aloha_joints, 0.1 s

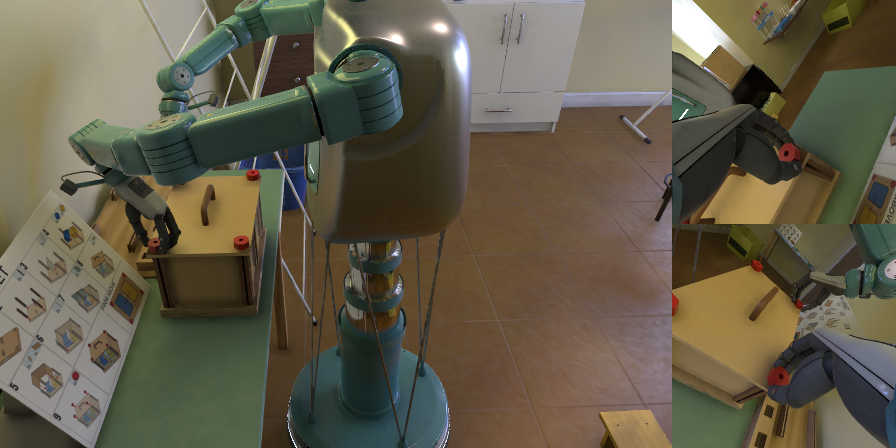R joints 79 46 -96 97 102 -44 -42, 452 -136 928, -1 0 -100, 14 99 0, 25, tips 14 27 124, 25 67 126, 6 67 125. L joints 82 9 -98 57 101 -109 -154, 450 135 927, 0 0 -100, 91 -40 -1, 25, tips 16 -26 124, 24 -66 126, 6 -66 126. Torso joints 368. Base. Camera 123 1048 1597, -3 -82 -57, -100 4 -1
[1.431, 0.164, -1.713, 0.993, 1.756, -1.896, -2.692, 0.26, 0.016, -0.026, 0.124, 0.024, -0.066, 0.126, 0.006, -0.066, 0.126, 1.384, 0.802, -1.676, 1.686, 1.785, -0.767, -0.739, 0.26, 0.014, 0.027, 0.124, 0.025, 0.067, 0.126, 0.006, 0.067, 0.125, 0.368, 0.000, 0.000, 0.000]

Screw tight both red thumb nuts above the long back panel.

[1.432, 0.166, -1.712, 1.000, 1.751, -1.894, -2.690, 0.28, 0.016, -0.024, 0.124, 0.024, -0.066, 0.125, 0.006, -0.067, 0.125, 1.385, 0.803, -1.676, 1.685, 1.782, -0.768, -0.740, 0.28, 0.014, 0.026, 0.124, 0.025, 0.068, 0.126, 0.006, 0.069, 0.125, 0.368, 0.000, 0.000, 0.000]
